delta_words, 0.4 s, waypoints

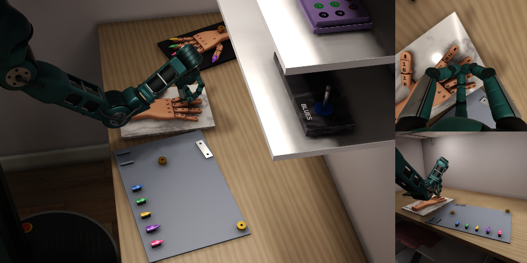R -14 1330 1450, 22 97 13, 61 -3 -79, 4, tips 0 -10 152, 9 5 152, -10 6 152. Base. Camera 1389, 0 72 70, 100 0 0

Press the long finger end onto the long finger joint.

R right 1 down 2 near 1 tipaway 0 close 4t500506499i492495498m507496498 B500500500
